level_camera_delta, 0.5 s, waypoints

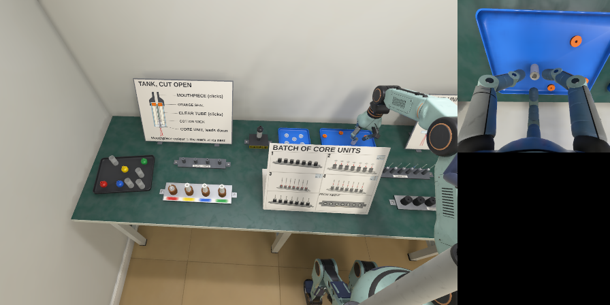R 581 929 682, 0 100 -1, -84 0 54, 33, tips 0 -25 147, 22 12 147, -21 12 147. Base. Camera 996, -1 84 54, 100 2 0

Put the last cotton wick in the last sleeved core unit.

R499527500t500499500i500500500m500500500
